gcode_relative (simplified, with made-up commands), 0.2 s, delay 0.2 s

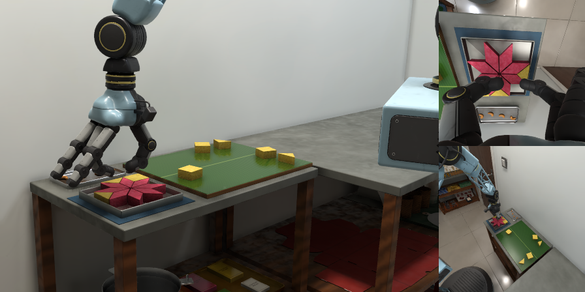R 707 30 849, 2 3 -100, 37 93 4, 29, tips 0 -28 158, 30 124 158, 0 25 160, -30 124 157. Camera 99 906 1174, 39 -89 -24, -91 -41 2

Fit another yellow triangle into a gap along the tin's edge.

G91 G1 X-21.7 Y-39.6 Z-0.1 A0.0 B0.0 C0.0 S28.7
